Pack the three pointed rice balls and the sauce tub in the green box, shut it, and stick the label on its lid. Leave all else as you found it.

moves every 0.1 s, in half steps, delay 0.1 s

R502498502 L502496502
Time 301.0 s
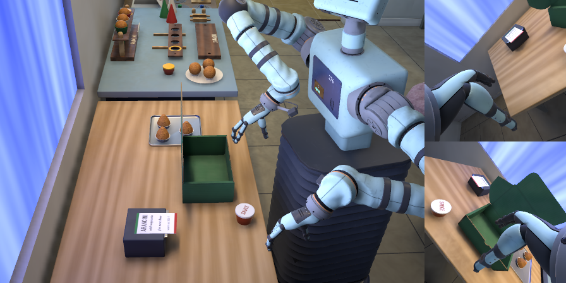C537 R534703522500600500403500476080t513490603i518589604m503590605e518622579 L551709425500600500597500524080t513510603i518411604m503410605e646666419

B496497501
B487489504
B476478508
B467470511
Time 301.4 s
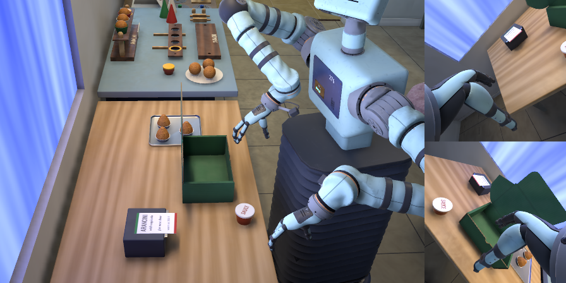C537 R536704524501600501403501475080t513490603i518589604m503590605e520622581 L553710427501600501597499525080t513510603i518411604m503410605e649666422

B461465513
B461465513
B466469511
B474478508
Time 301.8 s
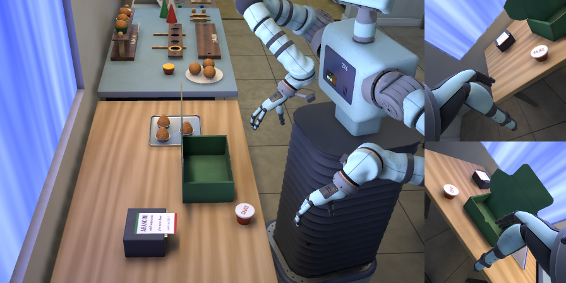C537 R552703543500600500404500471080t513490603i518589604m503590605e530622596 L572708447500600500596501529080t513510603i518411604m503410605e666666441

B486488505
hold
hold
hold
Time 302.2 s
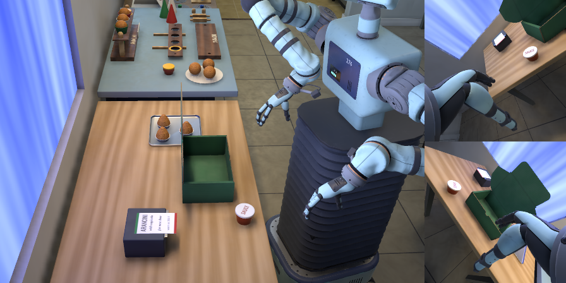C537 R555703546500600500405500470080t513490603i518589604m503590605e535622602 L577709451500600500595500530080t513510603i518411604m503410605e673666450

hold
hold
hold
hold
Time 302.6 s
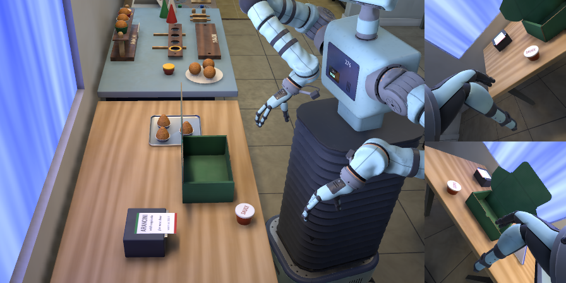C537 R555703546500600500405500470080t513490603i518589604m503590605e535622602 L577709451500600500595500530080t513510603i518411604m503410605e673666450

hold
R482504511t500502501i500498501m500497500 L482504511500506500500t500498501i500502501m500503500
R463510526500498500500t500505501i500495501m500495500 L461510528500514500500t500495501i500505501m500505500
R440516540m500495500 L439516544500522500500m500505500
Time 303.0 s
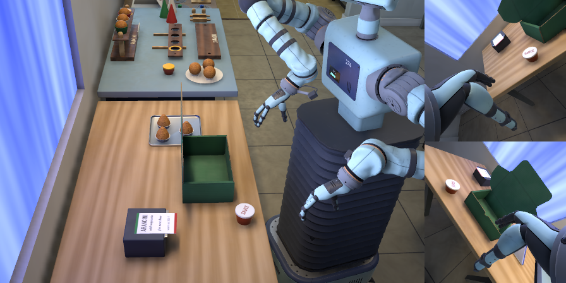C537 R552704547500600501405500470080t513491604i518588605m503588605e534622603 L574710452500600500596500527080t513509604i518412605m503412605e671665449

R425522548500498500500t500505500i500495500m500495500 L424522552500526500500t500496501m500501500e415512475
R418524551t500505500i500495500m500495500 L418524553500528502500t500489502i500506502m500503501e409550484
R418524551500498502500t500505501i500497500m500499500 L415526554500530502500t500499500i500501500m500502500
R420524551500496502500t500518501i500489501m500494500 L417526556500530502500t500492501i500505501m500503500
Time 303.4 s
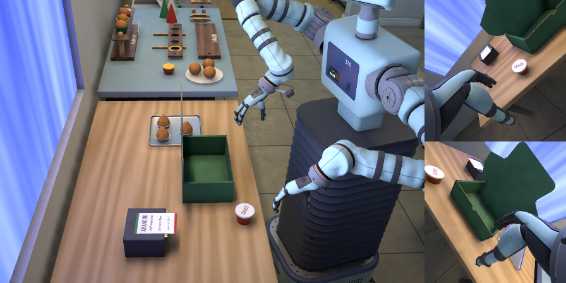C537 R535710557501600501405501468071t513497604i518581605m503582605e529626619 L557716462500600500600500508072t513501605i518418606m503416606e654668444

R420524551t500504500i500498500m500499500 L417526558500530502500t500484501i500511501m500506500
R420524551500498500500t500514500i500491501m500495500 L417526558502532500500t501471499i499517500m500509500
R420524551500496500500t500492499i500505499m500501500 L417524556502530500500t501477499
R418524551 L433518547500524502500t500517498i500487497m500496500
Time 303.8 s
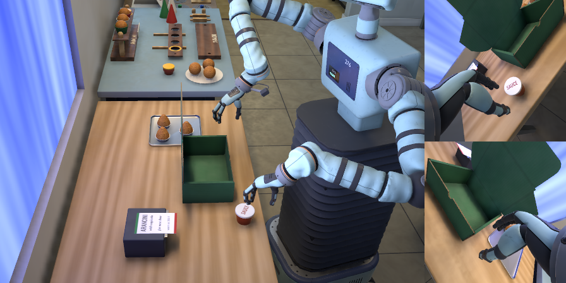C537 R517716568501600501406501465055t513509605i518574606m504579605e527630636 L538723474501600500599499484041t513482606i517434608m504423606e633682446

R418524551498498502500i500506499 L453512534500518502500
R420522551498498502500 L476506520500510502500i501484498
R422522551500498502500
R420524549500496502500
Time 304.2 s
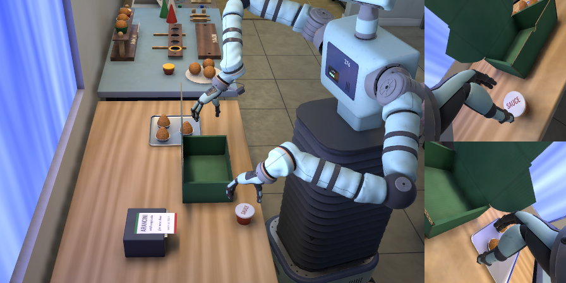C537 R498722579501600500407501463067t513500604i518579605m503580605e528635648 L529726480501600500596499474071t513502605i517418606m503418606e621688450

R423522547
R436518540500498500500
R454512529
R479504515
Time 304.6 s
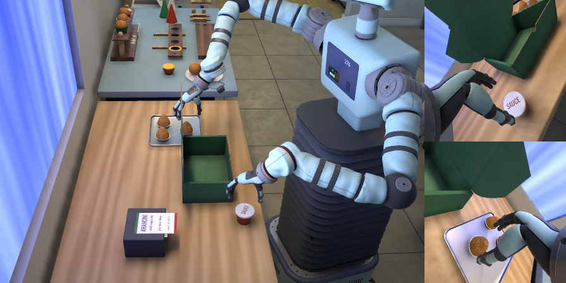C537 R482727588501600500408501461068t513499604i518579605m503580605e529639653 L529726480500600500596500474074t513504604i518417605m503418606e621688450

hold
R502496500
R502496500
hold
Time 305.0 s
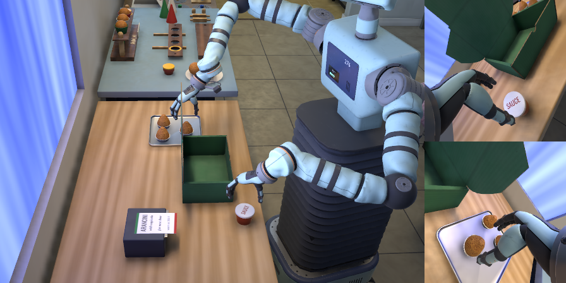C537 R481727589501600500408501461068t513499604i518579605m503580605e529640654 L529726480500600500596500474074t513504604i518417605m503418606e621688450

hold
R502496500 L502494502
R504494501
hold
L504496501
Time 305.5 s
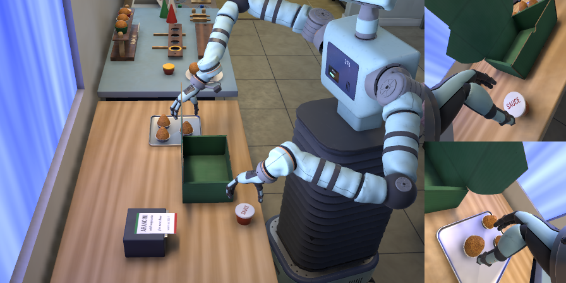C537 R481727589500600500408500461068t513499604i518579605m503580605e529640654 L529725480500600500596500474074t513504604i518417605m503418606e621688450

hold
hold
R504524501 L502524500
R504550499 L504550501
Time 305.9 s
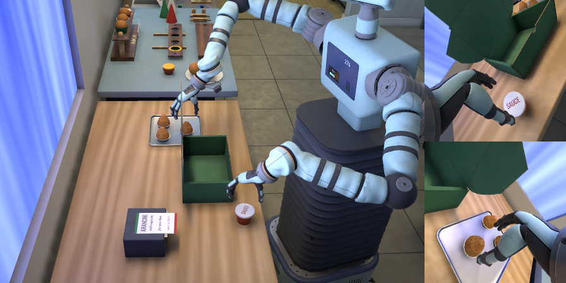C537 R481728589500600500408500461068t513499604i518579605m503580605e529640654 L529726480500600500596500474074t513504604i518417605m503418606e621688450

R502558498 L504558501
R504558501 L502556500e504538521
R504548503 L502548502
R502536502 L504536503
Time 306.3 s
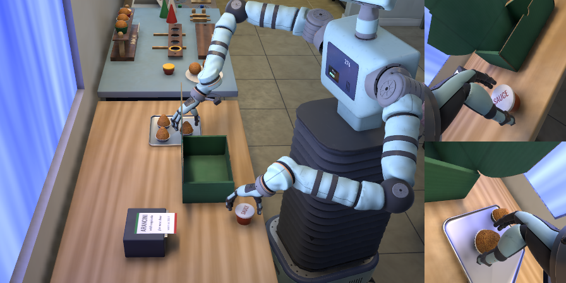C537 R481741589501600500408501461068t513499604i518579605m503580605e527649651 L530739480500600500596500474074t513504604i518417605m503418606e623695453

R504520501 L502518500
hold
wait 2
Rt500505500i500494500m500495500 Lt500495500i500505500m500504500
hold
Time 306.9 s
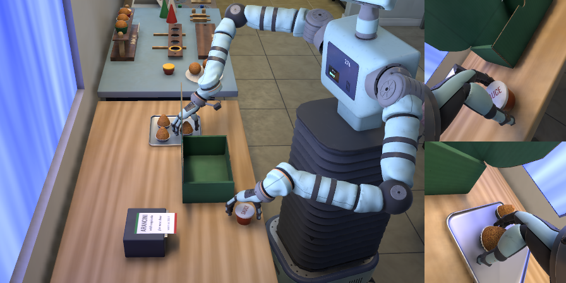C537 R481745589500600500408500461068t513499604i518579605m503580605e527653651 L530743480500600500596500474074t513504604i518417605m503418606e623698455

Rt500505500i500494500m500495500 Lt500495500m500504500
Rt500505500i500494500m500495500 Lt500495500i500504500m500504500
Rt500505500i500494500m500495500 Lt500495500i500505500m500505500
Rt500505500i500495500m500495500 Lt500495500
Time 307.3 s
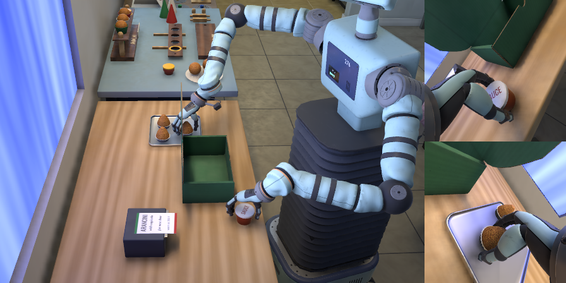C537 R481745589500600500408500461056t513505604i518572605m504574605e527653651 L530743480500600500596500474063t513498605i518423605m504422606e623698455

Rt500505500i500495500m500495500 Lt500495500i500504500m500505500
Rt500499500i500500501m500495500 Lt500495500i500505500m500505500
Rt500499500m500495500 Li500505500m500505500
Rt500501500m499500500 Lt500496500i500505500m500505500
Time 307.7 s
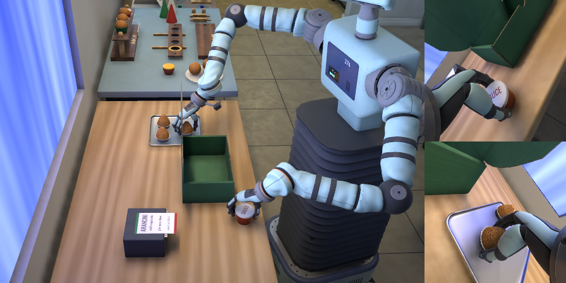C537 R481745589500600500408500461048t513507604i518569605m504569605e527653651 L530743480500600500596500474051t513493605i518429605m504428606e623698455

Rt500506500i500496499m500500499 Lt500501500i500499500m500505500
Rt500507500 Li500499500m500506500
Lt500497500i500502500m500501500
Rm500498500 Lt500493500i500504500m500500499
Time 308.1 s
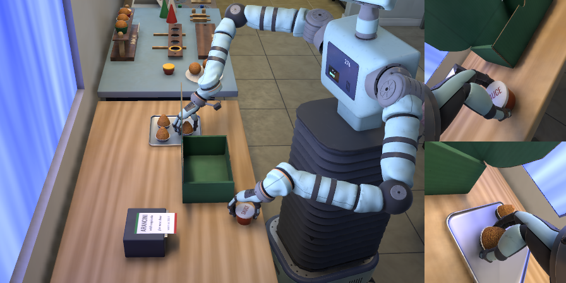C537 R481745589500600500408500461047t513508605i518568605m503568605e527653651 L530743480500600500596500474049t513493605i518430605m504433606e623698455

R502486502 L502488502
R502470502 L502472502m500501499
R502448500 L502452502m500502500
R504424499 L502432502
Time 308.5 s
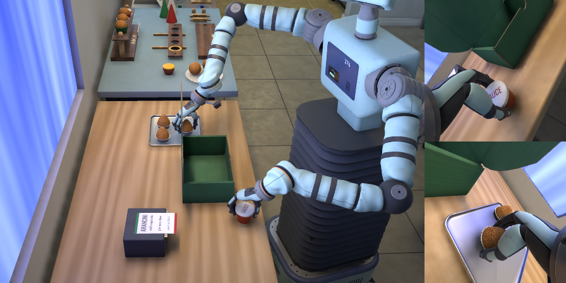C537 R481742589500600500408500461047t513509605i518568605m503568605e527651651 L530741480500600500596500474047t513491605i518431606m504432605e623696454

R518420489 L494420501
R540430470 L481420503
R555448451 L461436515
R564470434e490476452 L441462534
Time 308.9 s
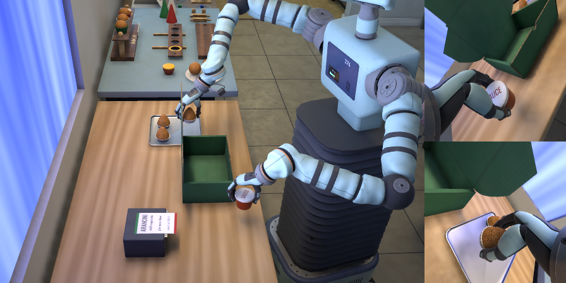C537 R485727586500600500408500461046t513509605i518568605m503568605e528640653 L528725481500600500596500474047t513491605i518431606m504432606e619689451

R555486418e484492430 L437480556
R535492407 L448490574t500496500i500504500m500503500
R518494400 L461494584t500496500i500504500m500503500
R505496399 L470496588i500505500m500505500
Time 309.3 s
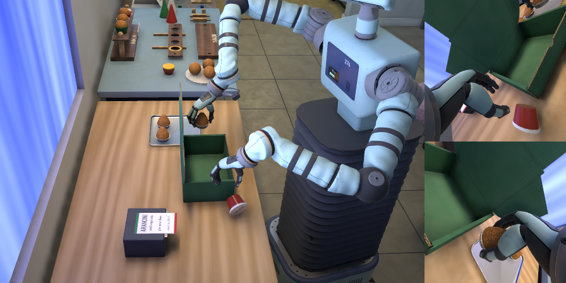C537 R496723568500600500408500461046t513509605i518568605m503568605e526638639 L515720492501600500596499474040t513487605i518434605m504434605e604688457

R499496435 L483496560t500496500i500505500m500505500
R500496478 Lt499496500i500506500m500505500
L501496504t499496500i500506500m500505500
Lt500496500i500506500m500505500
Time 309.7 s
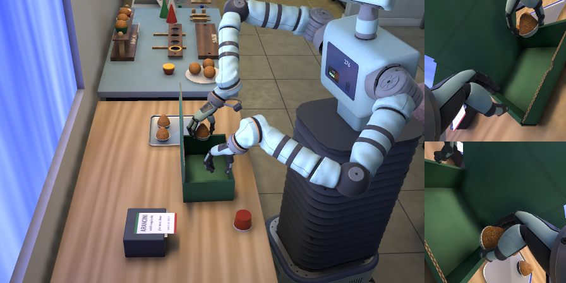C537 R496723553501600501408501462046t513509605i518568605m503568605e525640626 L510720504500600500596500474030t513483605i518440606m504440605e596690462

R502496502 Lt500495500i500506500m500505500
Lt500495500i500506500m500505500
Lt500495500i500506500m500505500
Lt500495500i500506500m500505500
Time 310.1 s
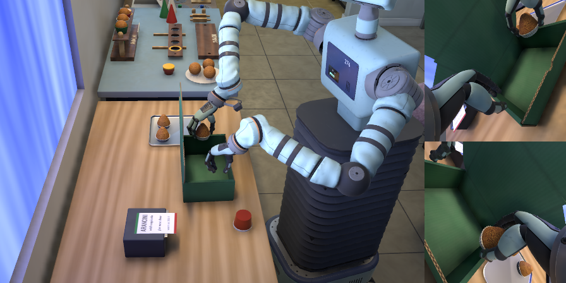C537 R497723554500600500408500461046t513509605i518568605m503568605e525640627 L510720504500600500596500474018t513478605i518447606m504446605e596690462

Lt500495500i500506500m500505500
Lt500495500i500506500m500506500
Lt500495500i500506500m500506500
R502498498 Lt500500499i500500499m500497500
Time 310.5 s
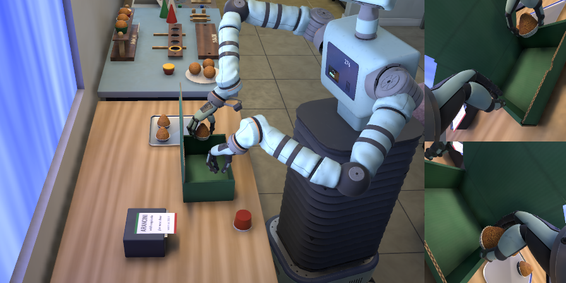C537 R496723554500600500408500461046t513509605i518568605m503568605e525640627 L510720504500600500596500474006t513472605i518454606m504452606e596690462

R498498486500498500500 L507498495506498499500t500507500i500488500m500490500
R493500470500496500500 L511500486514494498500t500513500i500482501m500484500
R495522471500496502500 L517502474522490500500t500517500i500479500m500482500
R497548481 L520502465529488499500t500519500i500480499m500483500
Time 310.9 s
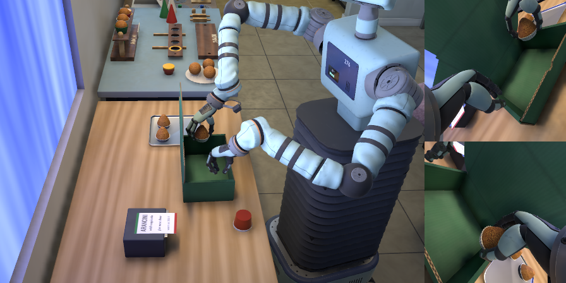C537 R496723550501600500408501460046t513509605i518568605m503568605e525641623 L511720503501600505597500476017t513476605i518447606m504445606e598690461

R499560492 L523504463533488500500t500519500i500481499m500482500
R502564500 L523504463533488500500t500518500i500482500m500483500
R504560503 L523504463533486498500i500489500
R502552502 L523506463533486498500m500494499
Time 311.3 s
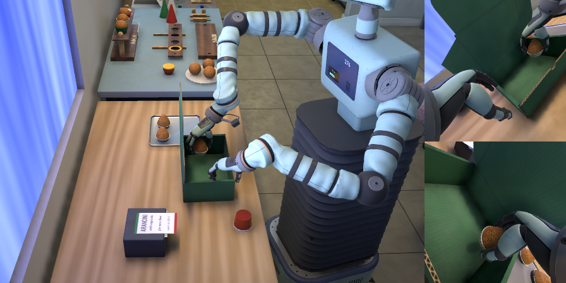C537 R495736547500600500409500459046t513509605i518568605m503568605e524651619 L516722495500596529599505485062t513498605i518422606m504423606e608693457

R502536502 L522506465533486500500
R502518502 L522506465533486500500
R502506502 L523506463533488498500
L523506463533488498500
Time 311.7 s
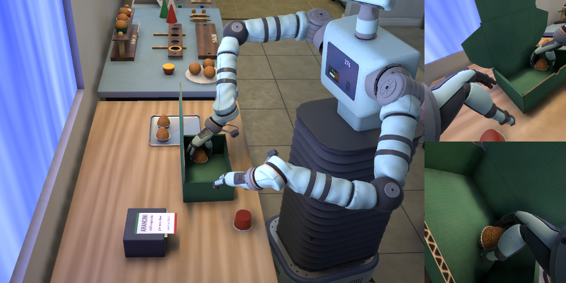C537 R495745547500600500409500459046t513509605i518568605m503568605e525657617 L520723487496585552600506498074t513504605i518418606m504418605e618696455

L522506465533486500500
L524506466533486500500
Rt500505500i500496500m501497500 L524506466533488498500
L522506467531488499500
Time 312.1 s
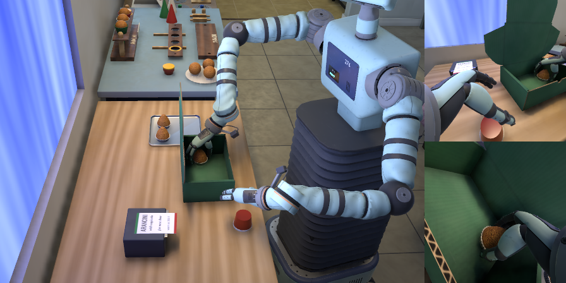C537 R495746547500600500409500459046t513509605i518568605m503568605e525658617 L525725479491569571599504509074t513504605i518418606m504417605e625699456

L519504475524490500500
L515502484518492499500
L508500491511496498500
hold
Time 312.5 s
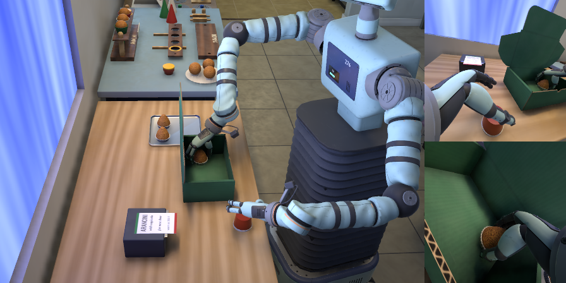C537 R495746547500600500409500459045t513509605i518567605m504567605e525658617 L529726473485554583598501517074t513504605i518418606m504417605e630703457

hold
hold
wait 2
L501496504
R501496504
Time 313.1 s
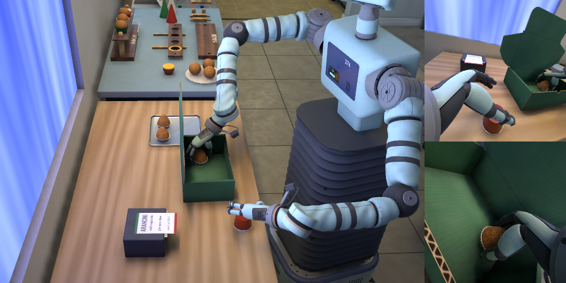C537 R495746547500600500409500459045t513509605i518567605m504567605e525658617 L529726473485553583598500518074t513504605i518418606m504417605e630703457

L501496504
hold
hold
Rt500504500i500498500m500499500
Rt500502500i500499500
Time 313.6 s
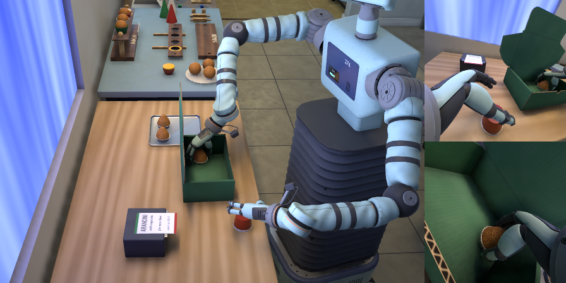C537 R495745547500600500409500459045t513509605i518567605m504567605e525658617 L529726473485553583598500518074t513504605i518418606m504417605e630703457

Rt500499500i500501500m500501500
Ri500501500m500501500
Rt500498500i500502500m500502500
R502498502t500497500i500503500m500503500
Rt500494500i500506500m500506500
Rt500494500i500508500m500508500
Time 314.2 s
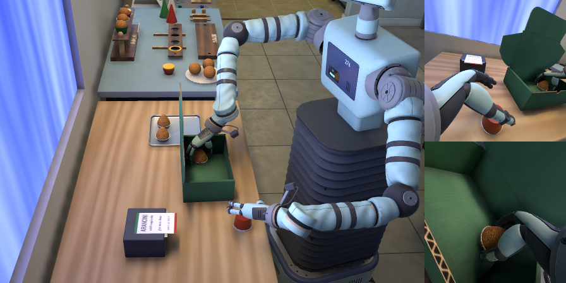C537 R495746547500600500409500459051t513506605i518570605m504570605e525658617 L529726473485553583598500518074t513504605i518418606m504417605e630703457

Rt500496500
hold
R502494502 L502500502
R502480502 L501520506
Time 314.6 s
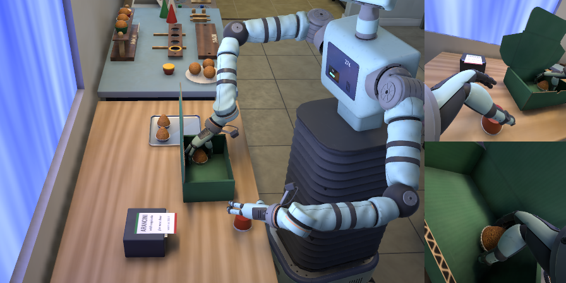C537 R495746547500600500409500459063t512501605i518577605m504577605e525658617 L529726473485553583598500518074t513504605i518418606m504417605e630703457

R502464502m499501500 L500544510
R504444503500498500500 L501556508
R502426502 L501558504
R501418504 L501550504
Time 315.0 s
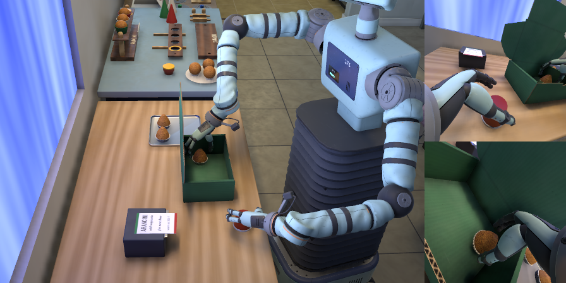C537 R495736548500600500409500459064t512501605i518578605m503578605e524652619 L528736474485553584598500517074t513504605i518418606m504417605e628707461

R502418513500502500500 L501540504
R505440543500506500500 L502522502
R507466576500510498500 L502504502
R504484594500512498500
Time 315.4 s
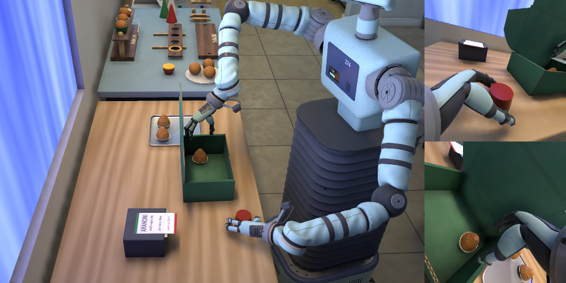C537 R495722554499600500408499461064t512501605i518578605m503578605e525640625 L529744474485553584598500517074t513504605i518418606m504417605e626710464

R499494599500514500500
R485502597500514500500
R468506592500514500500
R447508580502514498500
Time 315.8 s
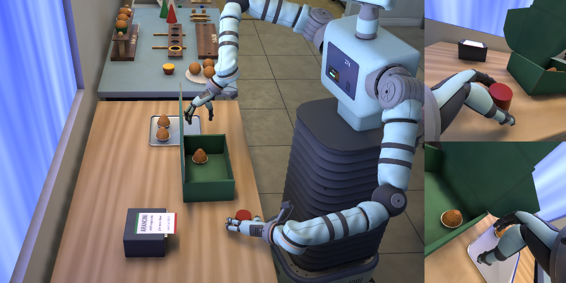C537 R493721575500600499404499471064t512501605i518578605m503578605e526637642 L529744475485553583598500518074t513504605i518418606m504417605e626710464

R431508569502514498500
R423508559500514500500
R420508553500512502500
R420508553500512502500
